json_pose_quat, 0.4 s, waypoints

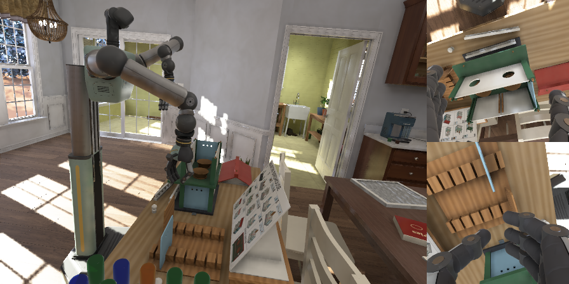R 475 -509 302, -6 3 -100, -91 41 7, 16, tips 0 -18 145, 23 15 147, 0 16 146, -23 16 147. L 377 18 516, 13 -9 -99, 53 85 -1, 126, tips 0 76 145, 23 -74 147, 0 -74 147, -23 -74 147. Base. Camera 527 -1390 709, 8 96 -27, 99 -6 9
{"right": {"position": [0.475, -0.509, 0.302], "rotation": [0.019, 0.540, -0.841, -0.030], "gripper": 0.016, "thumb": [0.000, -0.018, 0.145], "index": [0.023, 0.015, 0.147], "middle": [0.000, 0.016, 0.146], "ring": [-0.023, 0.016, 0.147]}, "left": {"position": [0.377, 0.018, 0.516], "rotation": [0.075, 0.273, 0.959, -0.024], "gripper": 0.126, "thumb": [0.000, 0.076, 0.145], "index": [0.023, -0.074, 0.147], "middle": [0.000, -0.074, 0.147], "ring": [-0.023, -0.074, 0.147]}, "base": [0.000, 0.000, 0.000]}

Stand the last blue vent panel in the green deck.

{"right": {"position": [0.453, -0.594, 0.241], "rotation": [0.029, 0.626, -0.779, -0.028], "thumb": [0.000, -0.018, 0.144], "index": [0.023, 0.015, 0.146], "ring": [-0.023, 0.017, 0.147]}, "left": {"position": [0.377, 0.018, 0.517], "thumb": [0.000, 0.075, 0.145], "middle": [0.000, -0.073, 0.147], "ring": [-0.023, -0.073, 0.147]}}
